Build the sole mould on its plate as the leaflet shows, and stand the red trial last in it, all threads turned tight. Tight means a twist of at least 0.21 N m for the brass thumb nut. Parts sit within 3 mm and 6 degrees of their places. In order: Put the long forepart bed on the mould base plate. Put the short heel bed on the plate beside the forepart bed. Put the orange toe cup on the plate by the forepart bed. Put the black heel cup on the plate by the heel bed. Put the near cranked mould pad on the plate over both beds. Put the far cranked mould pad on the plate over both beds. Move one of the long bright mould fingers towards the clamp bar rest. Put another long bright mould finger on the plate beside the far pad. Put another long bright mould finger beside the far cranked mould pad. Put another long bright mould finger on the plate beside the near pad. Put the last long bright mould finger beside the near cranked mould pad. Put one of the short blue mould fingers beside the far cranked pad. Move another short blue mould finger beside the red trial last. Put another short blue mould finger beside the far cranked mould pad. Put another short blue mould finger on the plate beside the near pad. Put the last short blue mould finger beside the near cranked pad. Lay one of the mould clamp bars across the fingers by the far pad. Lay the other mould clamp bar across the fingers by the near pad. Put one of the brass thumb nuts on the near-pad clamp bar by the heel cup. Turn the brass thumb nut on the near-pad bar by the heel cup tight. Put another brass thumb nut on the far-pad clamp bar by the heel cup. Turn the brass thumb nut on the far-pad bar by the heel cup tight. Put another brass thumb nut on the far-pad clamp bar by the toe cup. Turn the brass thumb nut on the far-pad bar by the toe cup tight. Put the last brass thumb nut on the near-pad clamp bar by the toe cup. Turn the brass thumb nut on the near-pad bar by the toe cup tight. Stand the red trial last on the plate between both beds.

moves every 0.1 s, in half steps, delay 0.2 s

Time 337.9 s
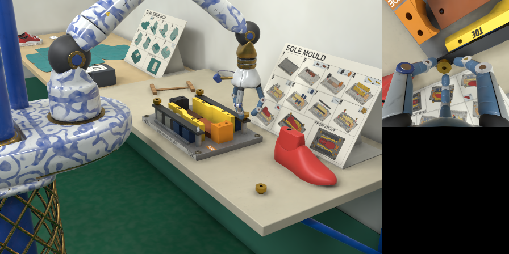C524 R542648607499600499526501597039t500473646i524514647m477514646e477536597

R500498500500388500500
R499500502500390500500e508496476
R500500500500396500500
R500502500500436500500
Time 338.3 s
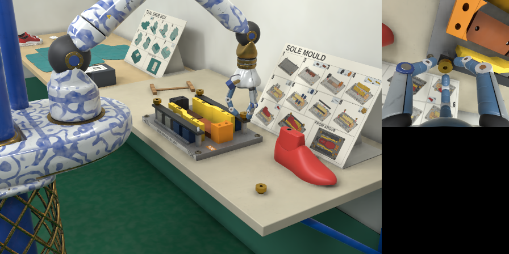C524 R542647607499600499445500583039t500473646i524514647m477514646e480535590

R500504500500480500500
R498504499
hold
hold
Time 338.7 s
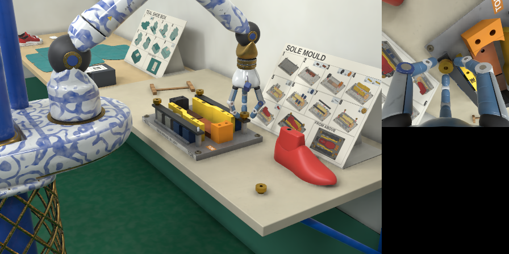C524 R542648607499600499416500555039t500473646i524514647m477514646e481535588

hold
Rt500502500i498499500m501499500
Rt500508500i493496500m506496500
Rt500511500i490494500m509494500
Rt500511500i490494500m509494500
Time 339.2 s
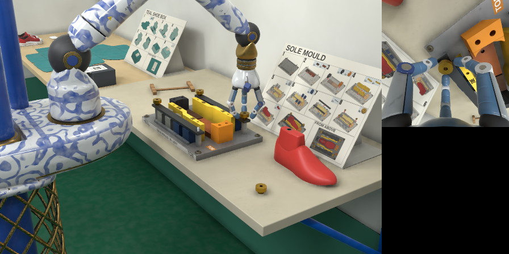C524 R541648607499600499417500555035t500475646i522513647m478513646e481535588

Rt500503498i495497497m504498498
Rt500510494i485491491m512493493
Rt500518489i476486483m521487485
Rt500514493i482489489m516491490
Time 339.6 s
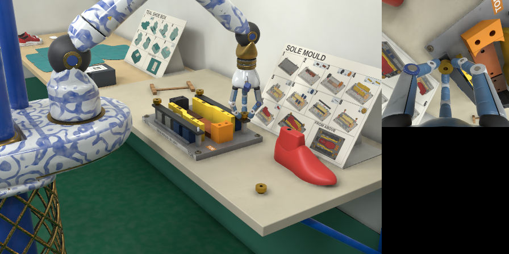C524 R541648607499600499417500556024t500480646i518510647m483510646e481535588

R500498500501508498500t500513494i483490490m515492492
R500498500501544498500
R500498500500584500500
R499498502500602500500t500514493i482489489m515492491
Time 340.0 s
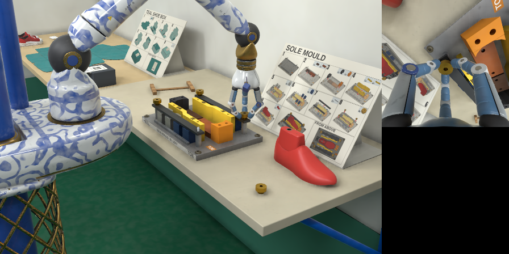C524 R542649607500600499426500567023t500481646i517510646m484509645e480535589

R499498502500604500500t500516492i479488487m518490489
R499498502500606500500t500518490i477487485m520489487e489506534
R499498502500606500500t500519489i476486484m521488486
R499498502500604500500t500519490
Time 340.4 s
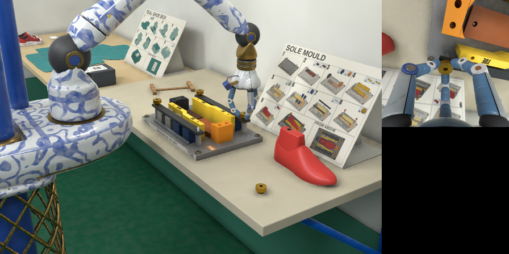C524 R542649606499600499496501600023t500481646i517510646m484509645e478536595

R500498503500604500500m521489487
R499498504500606500500e489510534
R499498504500606500500
R499498504500604500500
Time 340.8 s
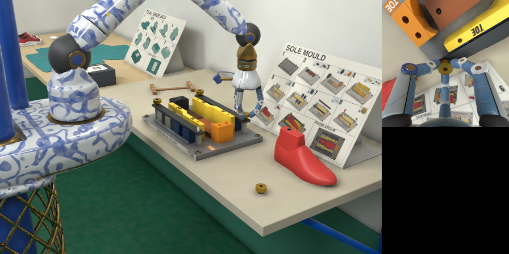C524 R542649606499600499570501572022t500481646i517509646m483508645e476538602

R499498504501602498500
R499498504500592500500
R501498506500584500500e489514527
R501498506500578500500i478485485m523490487
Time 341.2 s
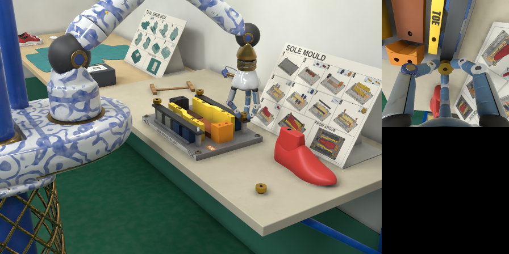C524 R541649606499600500600501503022t500481646i516510645m483508645e474541607

R501498506500576500500
R501498506501576498500
R501498506501576498500
R501498506500576500500e490516525
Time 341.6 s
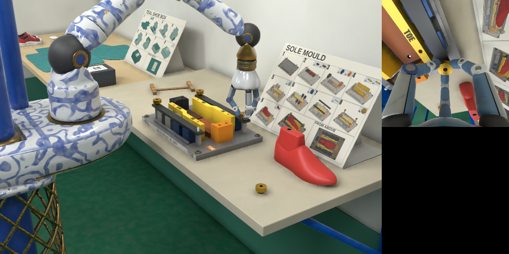C524 R541649606499600500585501447022t500481645i517509645m483509645e473543612

R502498507500578500500
R504498505498578499500
R504498505498578499500m520485486
R502498504500576500500i476489485m519482485
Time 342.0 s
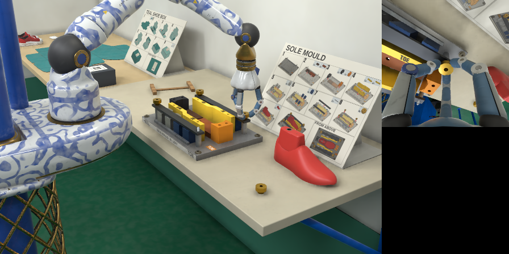C524 R541649606500600500541500409023t500482645i518507645m485514645e471547617

R500498503500572500500i476493486m518479485
R500498500500544500500i475496486m516476485
Ri474498487m514473486
R500496500501502498500i473500487m513472486
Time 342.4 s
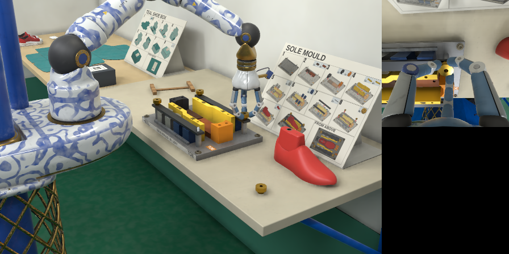C524 R542649607499600500494500400021t500483645i518502644m489518644e470549620

Rm512471486
R499498502i473501487m512470486
Rt500512494i479498490m511477489
R499496502t500504498i493500497m505493497
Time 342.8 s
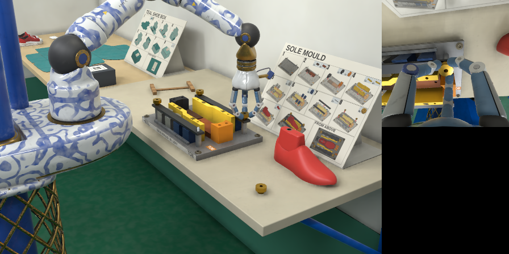C524 R542649607500600500493500400021t500483645i517503645m487517645e470549620

Rt500499500i501500500m501501500
Rt500499500m500501500
Rt500498500i501501500m499500500
Rt500498500i501501500m498500500
Rt500495500i504504500m495500500
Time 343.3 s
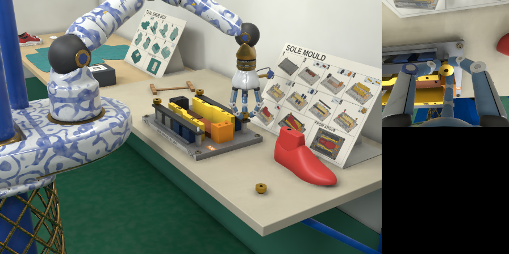C524 R542648607500600500493500400026t500481645i520503645m486520645e470549620

Rt500494501i505507500m493499500
Rt500494501i503508501m492496501
Rt500496501i501506501m494495501
Ri500504501
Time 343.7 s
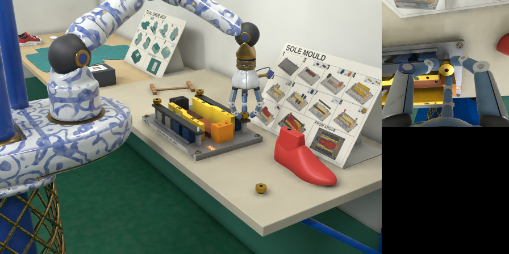C524 R542648607500600500493500400036t500475646i524509645m480518646e470549620

hold
Rt500499501
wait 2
R501480493
R499462482500498500500t500498499i501502500m498500500e494484495
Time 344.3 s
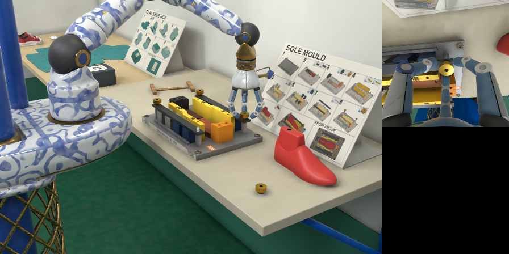C524 R542648607500600500493500400039t500473647i524513646m477514646e470549620

R500458457500484500500
R504462430500466500500t500499500
R504474400499446502500
R505486382497430500500
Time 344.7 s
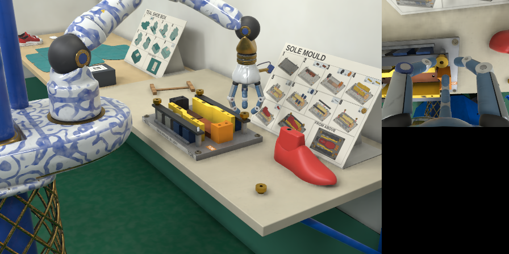C524 R542641600500600500501500400042t500471646i524514646m475514646e470543615

R504494377498424499500
R504498377500424500500
R504498374500422500500
R505498372498422499500e530492422
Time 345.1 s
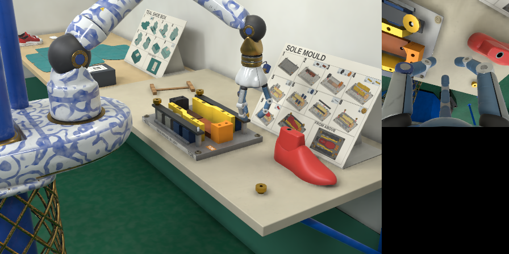C524 R543638575500600500551500414042t500471647i525515646m475514646e477537599

R505500375498422499500
R504502377497422500500
R503514381497426500500
R504528390498430499500
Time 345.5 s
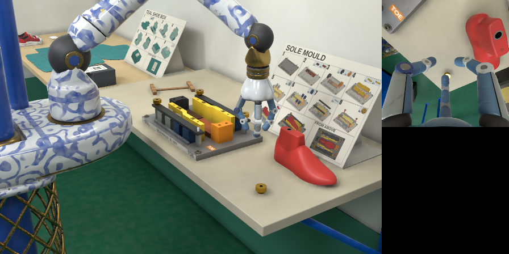C524 R543639547500600500591500458042t500471647i525515646m475514646e483536580

R504546412500452500500
R501560440500478500500
R500560467
R500548487
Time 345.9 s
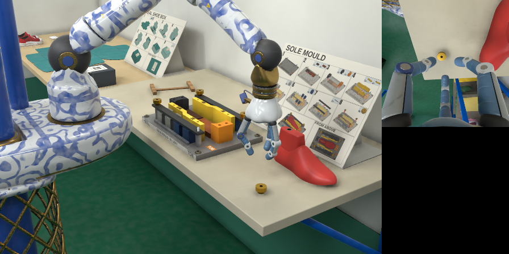C524 R544646525500600500600500500042t500471647i525515646m475514646e489542565

R500526497
hold
hold
hold
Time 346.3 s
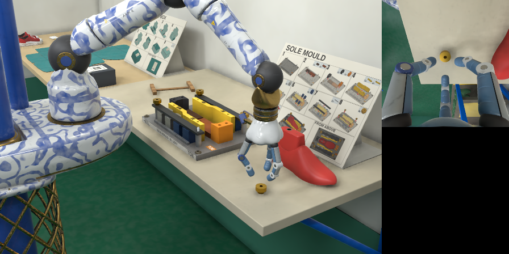C524 R544655522500600500600500501042t500471647i525515646m475514646e492545563

R499518504
R498536506500498500500e511518506
R496542505
R498538503t500503500i499498500m502499500
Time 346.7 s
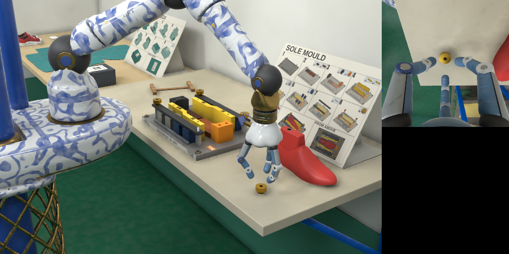C524 R544659523500600500600500502042t500471647i525515646m475514646e493548564

R499532502t500509500i494496500m507496500
R499520502t500512500i491494500m510495500
R500510500t500512500i490494500m510494500
Rt500505500i494497500m504498500
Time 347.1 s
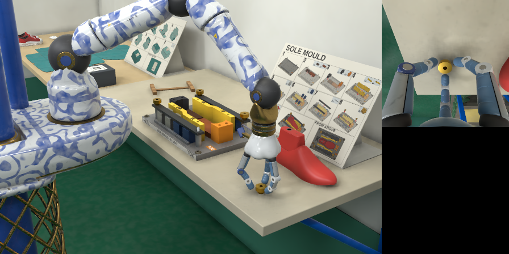C524 R544666523500600500600500502030t500479647i520512646m480512647e495551563

Rt500503499i498499499m503498499
Rt500508495i492496495m509494495
R500498500t500513493i486492492m516491491
R499482502t500515493i484491491m517490490
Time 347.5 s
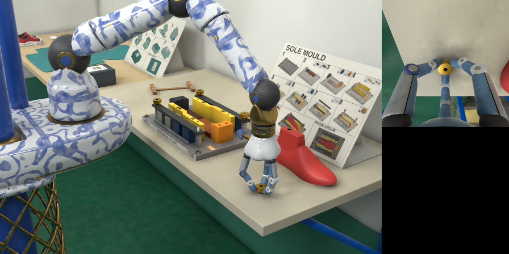C524 R544666523500600500600500502024t500481647i518510647m482511647e495551563

R499460502500496500500t500513494
R495442506500476500500m516489491
R492432514500454500500
R484426523500430500500
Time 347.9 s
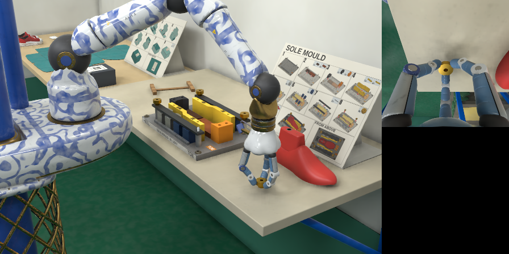C524 R543659524500600500599500510023t500482646i517509646m482511647e492546564

R477426533500410500500
R469432547499402502500e447436510
R462442559499402502500e445440516
R457456568499400502500e443444512
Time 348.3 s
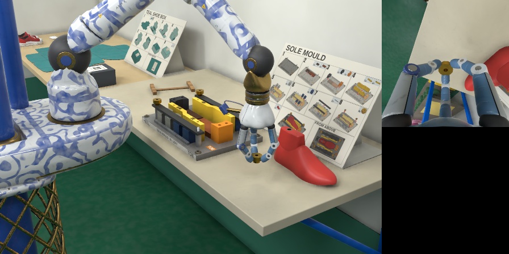C524 R538643531501600500575499567023t500482646i517509646m482511647e482532565

R453470570500402503500e445452508
R456480567500410503500e452462506
R461488561502418501500e461470505
R468496548502436501500e472480504
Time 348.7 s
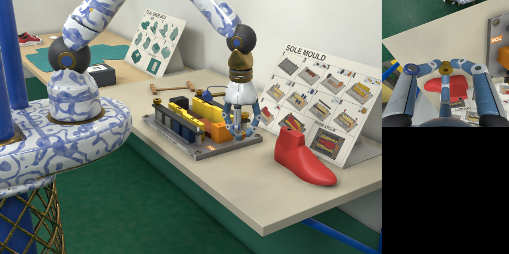C524 R529636546501600500511500599023t500482646i517509646m482511647e469521567

R476498537499452502500
R477498536500454500500
R473500542502450501500i485493492m516489491
R465500552502434501500
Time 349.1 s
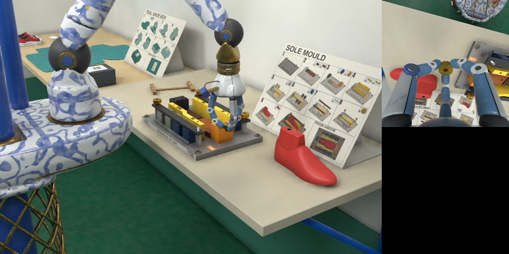C524 R523635556501600500468500595023t500482646i517509646m482511647e464517568

R458502564500418500500
R453504570500410500500
R451504573499404502500
R455508569500410500500
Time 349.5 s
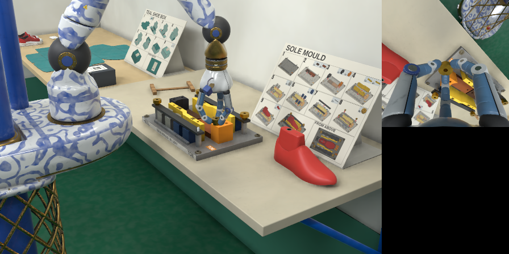C524 R514636569500600500420500560023t500482646i516510646m482510647e458513568

R461512561502422501500
R471518544502448501500
R481520528502472501500
R491512515500488500500
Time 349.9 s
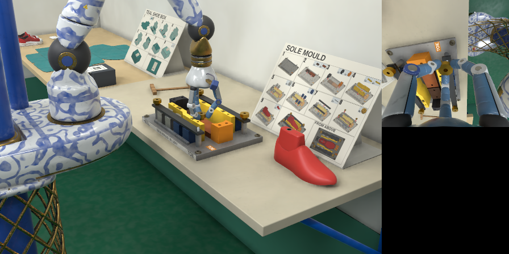C524 R505639582500600500400500507023t500482646i516510646m482510647e456512570

hold
hold
hold
R501510498
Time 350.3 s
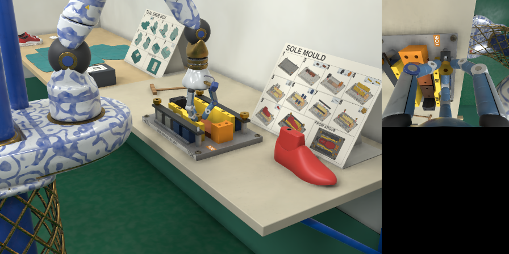C524 R504640584500600500400500501023t500482646i516510646m482510647e457513571

R502522497
R502522497e523512490
R501518498
R498518499500500500500
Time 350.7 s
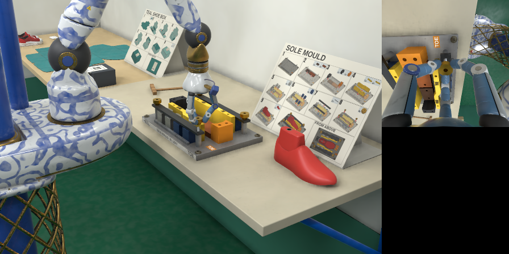C524 R504644584499600500400499501023t500482646i516510646m482510647e460514570

R497518500
R500510500
hold
hold
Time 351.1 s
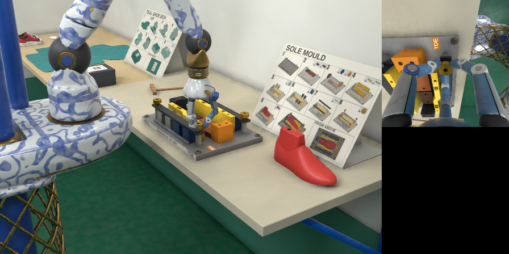C524 R504647584499600500400499501023t500482646i516510646m482510646e463516570

R500502500500550500500i486492493m517489490
R500502500500600500500
R500502500500616500500
R500502500500618500500
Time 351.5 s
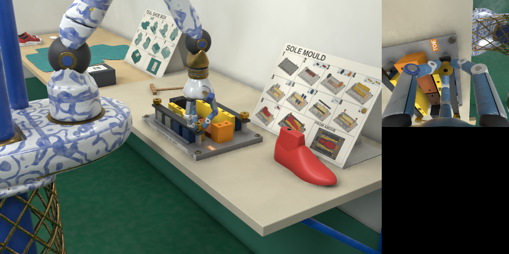C524 R504647584500600500407500537023t500482646i517509646m482511646e462516573

R500502500499618502500
R502502501499618502500
R503502500500618500500
R503502500498620499500
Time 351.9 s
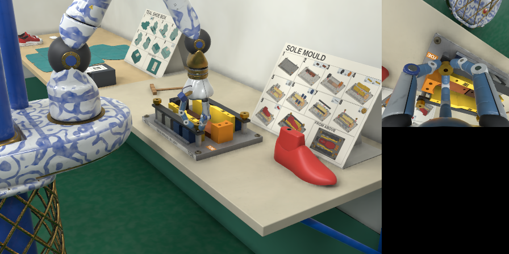C524 R504647584499600500470500595023t500482646i517509646m483511646e461516579

R503502500498618499500i484494493
R503502500500620500500
R504502501500620500500
R506502499498620499500
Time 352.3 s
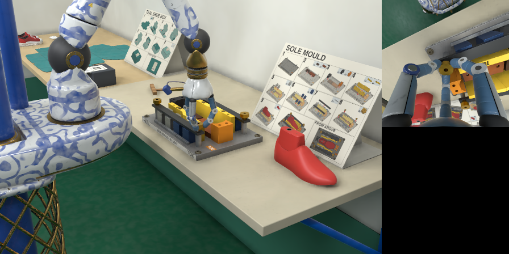C524 R504647584500600500556500583023t500482646i518509646m483511646e459517585

R504502498498618499500i483495492m515487491e493512545
R504502498500618500500
R504502498498618499500
R504502498498620499500
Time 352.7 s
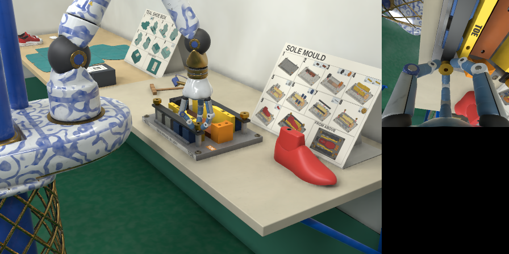C524 R504647584499600499600501508023t500482646i518509646m483510646e458519594

R502502497498620499500
R504502495498618499500
R502502497498618499500e492524547
R502502497498618499500
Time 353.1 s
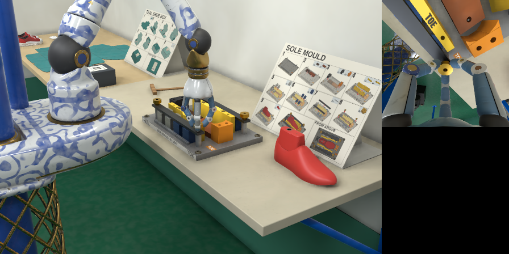C524 R504647584499600499568500427023t500481647i517509646m483510646e456522602

R501502496500620500500
R501502496500618500500
R500502497498618499500i485496494e492532549
R500502497498620499500
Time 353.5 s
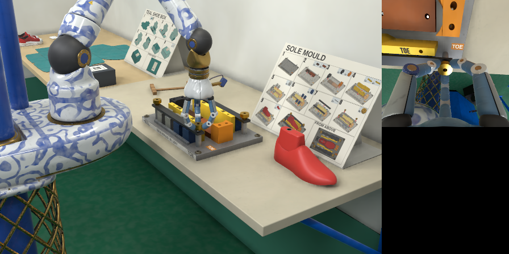C524 R504647584498600500486500401023t500481647i516509645m482509646e455527611

R498502499497618500500
R500502500499610502500t500511496i489496496m513492494
R500502500500570500500t500504498i496499498m505497498
Rt500499500i501500500m500499500
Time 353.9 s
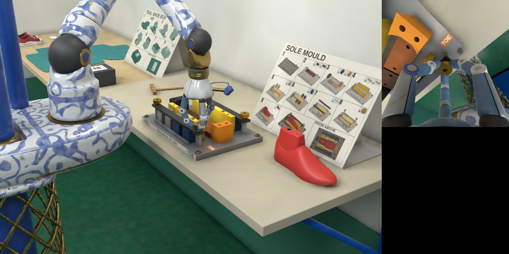C524 R504647584499600500415499447023t500482647i516510646m481509646e453534620

R500502500500504500500t500498500m499500500
R500502500t500498500i501501500m499500500
Rt500498500i502501500m498501500
Rt500493500i505503500m495503500
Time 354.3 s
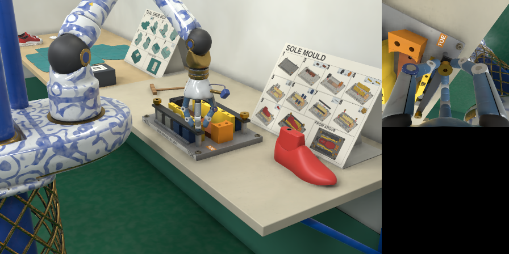C524 R504648584499600500410499457027t500479647i518510646m480511647e453535621

Ri506504500m495503500
Ri504503501m497502500
Rm500501500
R500500500500492500500
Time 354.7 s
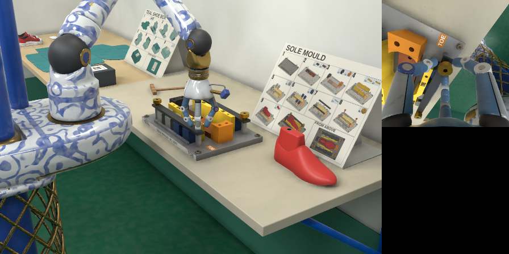C524 R504648584499600500410499457039t500473647i523513646m475513647e453535621

R500500500500450500500
R500498500500406500500e504478475
R500498500500388500500
R500500500500382500500
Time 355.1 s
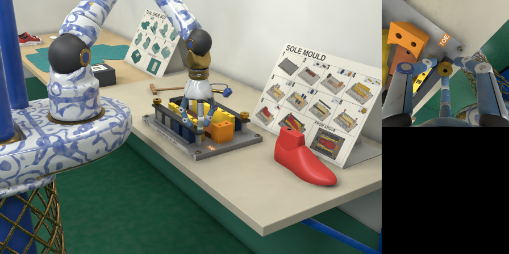C524 R504648584499600500431499427039t500472647i524514647m476514647e453532618

R500500500500382500500
R500498500500384500500
R500498500502384501500e505478461
R500500500502384501500
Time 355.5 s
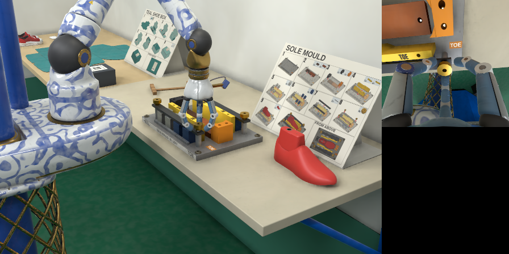C524 R504648584499600499514499401039t500472647i524514647m476514647e455525609

R500500500500384500500
R498498499500384500500
R498498499502384501500
R500500500502384501500
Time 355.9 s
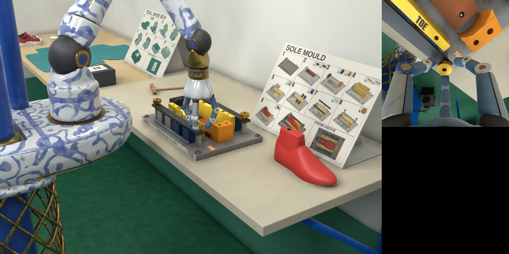C524 R504648584499600499586500449039t500472647i524514647m476514647e456521600

R501500498500384500500
R500498500500384500500
R500498500500384500500e508492471
R500500500502382501500
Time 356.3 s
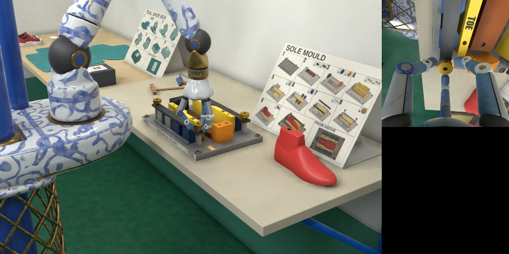C524 R504648584500600499594501535039t500472647i524514647m476514647e458518591

R500500500500384503500
R501498498500386500500
R500498500500386500500
R498500499500384500500
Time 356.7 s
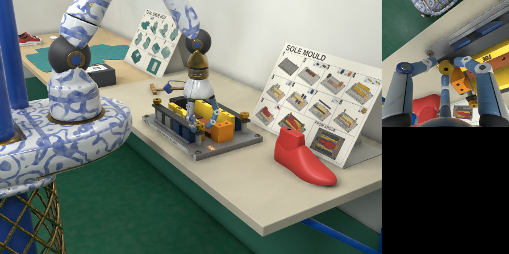C524 R504648584500600499530501595039t500472647i524514647m476514647e460517584

R500500500502382501500
R500500500502384501500
R500500500500384500500e505500474
R500500500500384500500t500503500i497498500m503499500
